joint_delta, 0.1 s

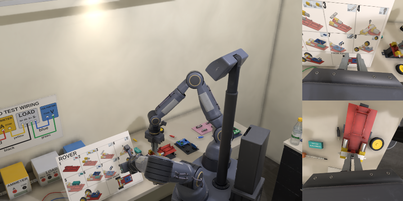R joints -27 39 -1 106 -25 47 -42, 412 -44 108, 0 -1 -100, -100 4 0, 8. L joints 92 29 84 140 -121 12 -116, 415 229 169, 70 -32 -64, -41 -91 1, 23. Torso joints 516. Base. Camera -422 1185 1232, 50 -72 -47, -83 -56 -1

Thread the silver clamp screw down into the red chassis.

R443508423494566488714501 L499502499500498502500500 B500500500
